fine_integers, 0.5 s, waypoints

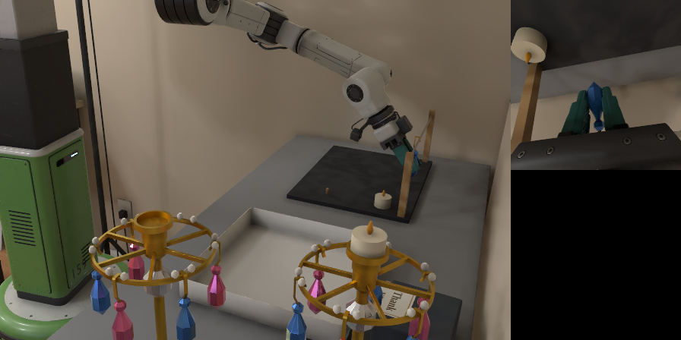R 819 191 900, 62 -10 -78, 16 99 0, 23. Base. Camera 759 -1019 1367, -24 89 -39, 96 27 1
81892,19072,89991,1942,24591,-693,2276,0,0,0

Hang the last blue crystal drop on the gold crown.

76109,15106,92062,3384,24472,-1184,1694,0,2,3
